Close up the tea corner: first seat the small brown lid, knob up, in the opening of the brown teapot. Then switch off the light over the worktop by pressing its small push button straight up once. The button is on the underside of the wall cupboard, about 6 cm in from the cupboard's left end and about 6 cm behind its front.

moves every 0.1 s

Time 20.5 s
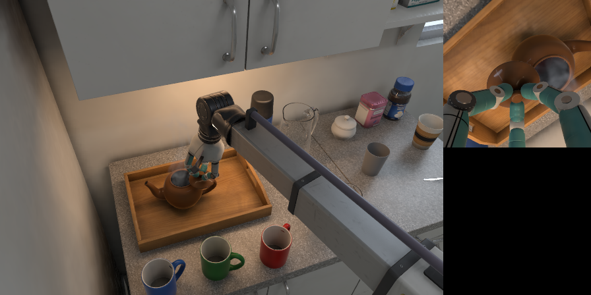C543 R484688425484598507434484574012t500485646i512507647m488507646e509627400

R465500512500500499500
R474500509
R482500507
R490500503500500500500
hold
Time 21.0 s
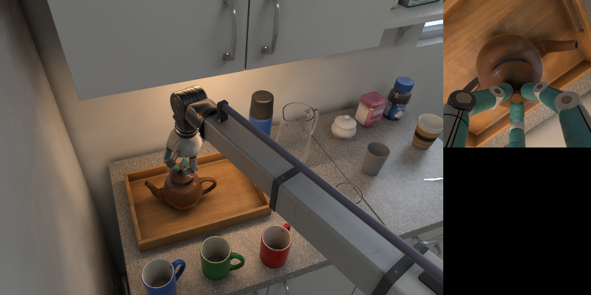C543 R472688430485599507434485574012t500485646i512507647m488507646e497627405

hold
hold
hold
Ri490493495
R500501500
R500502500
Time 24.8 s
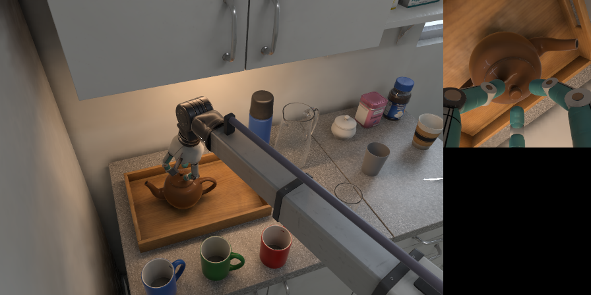C543 R472690429477596518437471572032t500476647i521512647m479512647e500631400

R503483496520501514500
R503475494523502516500
R502467488525501518500
R499461481525500518500
R497457475524500519500
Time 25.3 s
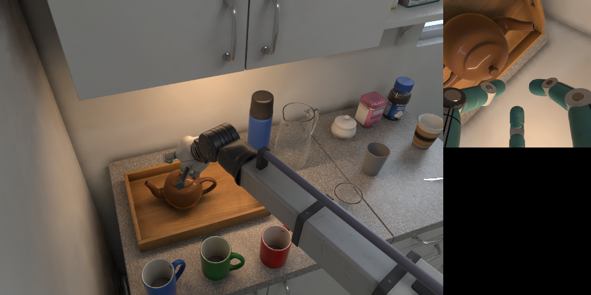C543 R472674424453570554453428551032t500476647i521512647m479512647e515631375

R494454471522499519500
R492453471521498519500
R491452471520498518500
R491451472519498517500
R491451473518497517500
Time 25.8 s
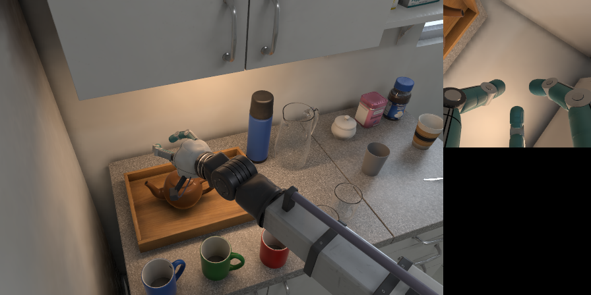C543 R467649410435529570479404520032t500476647i521512647m479512647e524631350

R491451473517497517500
R491452474516497517500
R491457476514497515500
R491464480512497513500
R493472485509498510500
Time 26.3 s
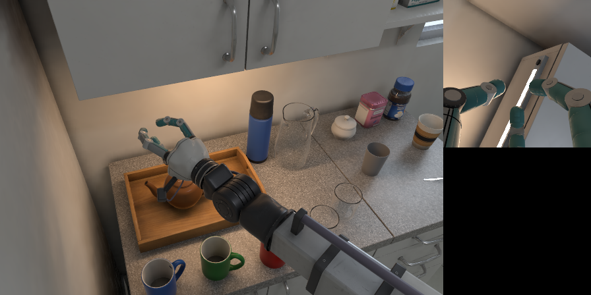C543 R463627398428493569505400495032t500476647i521512647m479512647e526631338

R494479489507498507500
R497488494504499504500
hold
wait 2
R500501500
R500505500e500506500
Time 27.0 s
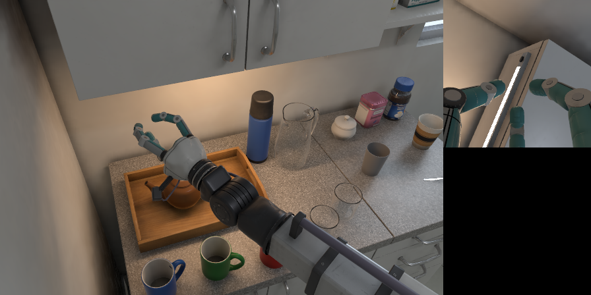C543 R462623396428486568510401490032t500476647i521512647m479512647e525631337

R500513500e500513500
R500520500e500520500
R500526500e500522500
R500529500e500523500
R500528500e500523500
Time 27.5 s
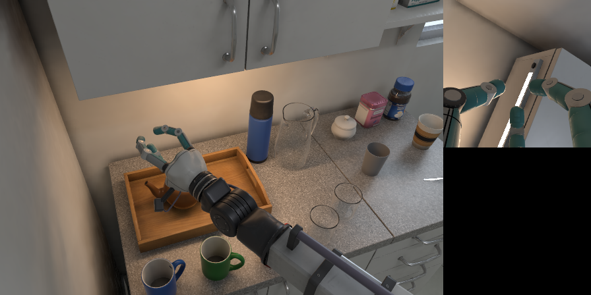C543 R462633396428488568509401491032t500476647i521512647m479512647e525641336

R500527500e500523500
R500525500e500523500
R500525500e500523500
R500526500e500523500
R500525500e500523500
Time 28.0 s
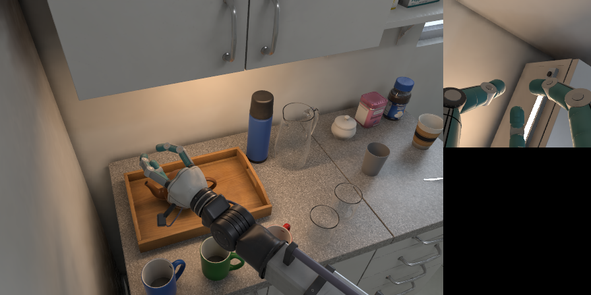C543 R462645396428488568509401491032t500476647i521512647m479512647e525653336

R500525500e500523501
R500524500e500523501
R500520500e500523501
R500514501e500517501
hold
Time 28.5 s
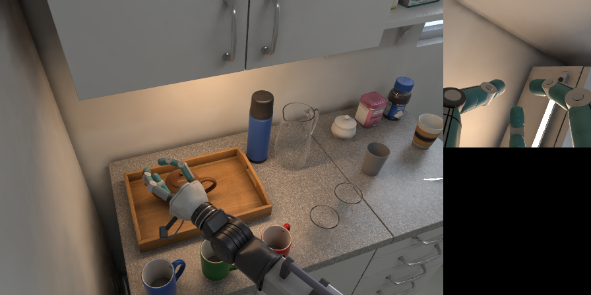C543 R462657396428486568510401490032t500476647i521512647m479512647e525665337

hold
hold
Rt500504501i499500500m500500501
Rt500518501i499501504m503498502
Rt500538495i499503507m502498507
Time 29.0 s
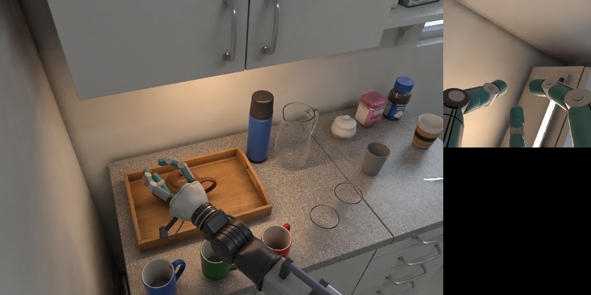C543 R462657396428486568510401490031t500478647i521513647m479512647e525665337

Rt500548486i492499507m505496507
Rt500539483
Ri492497501
Rt500506496m505497500
Ri497499499
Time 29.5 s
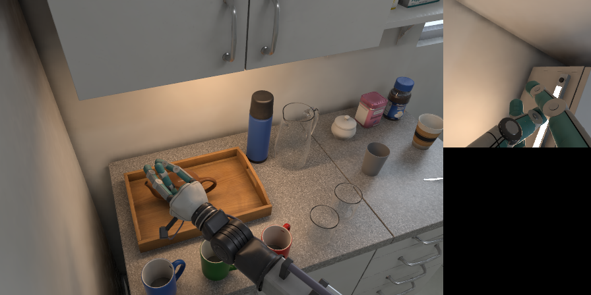C543 R462657396428486568510401490029t500531632i514513655m484509655e525665337

Rt500491506i495496491m510495490
Rt500483510i496494475m503499474
Rt500477511i504498459m499501459
Rt500482508i508501465m490507464
Rt500483508i506504477
